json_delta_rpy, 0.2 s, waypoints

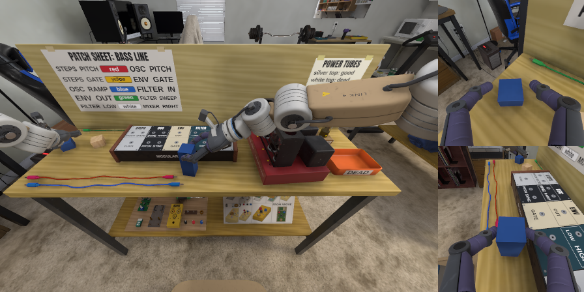R 463 96 99, 13 80 -58, 99 -16 0, 37, tips 0 -27 146, 0 27 147. L 588 616 44, 65 54 -54, 64 -77 0, 60, tips 0 39 146, 0 -38 147. Base. Head 0 41. Camera 122 2 422, 75 0 -66, 0 -100 0

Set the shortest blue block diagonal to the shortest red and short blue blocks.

{"right": {"position": {"x": 0.1, "y": 0.1, "z": 0.2}, "grip": 0.18, "thumb": {"thumb_x": 0.0, "thumb_y": 9.3, "thumb_z": -2.9}, "index": {"index_x": 0.0, "index_y": -14.0, "index_z": -4.0}}, "left": {"position": {"x": 0.4, "y": 0.0, "z": -19.3}, "rotation": {"roll": 0.2, "pitch": 0.0, "yaw": -0.2}, "thumb": {"thumb_x": 0.0, "thumb_y": -0.2, "thumb_z": 0.0}, "index": {"index_x": 0.0, "index_y": -0.3, "index_z": 0.0}}, "base": {"forward": 0.1, "left": 0.2, "turn_left": 0.0}}
